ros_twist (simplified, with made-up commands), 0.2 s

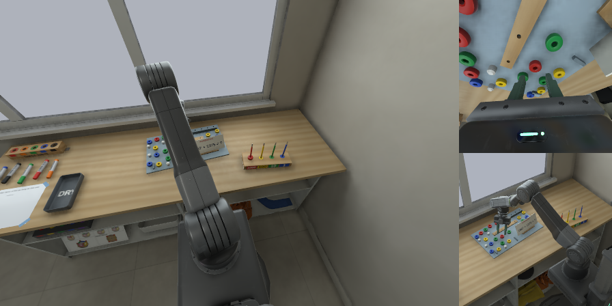R 630 169 57, -29 31 -91, -74 -67 1, 42. Base. Head -11 49. Camera -90 -14 764, 64 -13 -76, -20 -98 0

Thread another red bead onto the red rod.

twist: {linear: {x: 0.003, y: -0.003, z: -0.025}, angular: {x: -0.03, y: -0.01, z: -0.05}}
gripper: {position: 0.042}
cmd_vel: {linear: {x: 0.000, y: 0.000}, angular: {z: 0.00}}
head: {pan: 0.00, tilt: 0.00}
